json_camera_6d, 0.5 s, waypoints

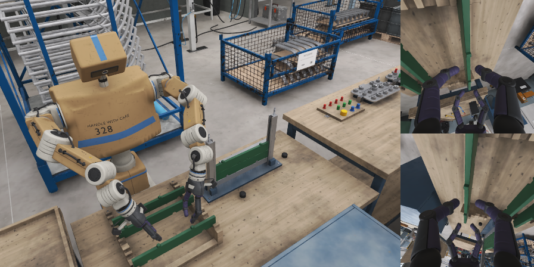R -154 348 1022, 50 70 51, -50 -24 83, 30, tips 0 -23 146, 0 23 147. L -39 302 1078, -18 97 19, 49 25 -83, 30, tips 0 23 146, 0 -23 146. Base. Camera 1779, -5 -82 -57
{"right": {"position": [-0.154, 0.348, 1.022], "rotation": [-0.705, 0.670, -0.233, -0.504, -0.243, 0.829], "gripper": 0.030, "thumb": [0.000, -0.023, 0.146], "index": [0.000, 0.023, 0.147]}, "left": {"position": [-0.039, 0.302, 1.078], "rotation": [0.853, 0.054, 0.519, 0.492, 0.251, -0.834], "gripper": 0.030, "thumb": [0.000, 0.023, 0.146], "index": [0.000, -0.023, 0.146]}, "base": [0.000, 0.000, 0.000]}

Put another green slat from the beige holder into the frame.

{"right": {"position": [-0.146, 0.367, 1.020], "rotation": [-0.685, 0.693, -0.224, -0.494, -0.217, 0.842], "gripper": 0.030, "thumb": [0.000, -0.023, 0.146], "index": [0.000, 0.023, 0.147]}, "left": {"position": [-0.031, 0.321, 1.076], "rotation": [0.851, 0.081, 0.519, 0.493, 0.219, -0.842], "gripper": 0.030, "thumb": [0.000, 0.024, 0.146], "index": [0.000, -0.023, 0.146]}, "base": [0.000, 0.000, 0.000]}
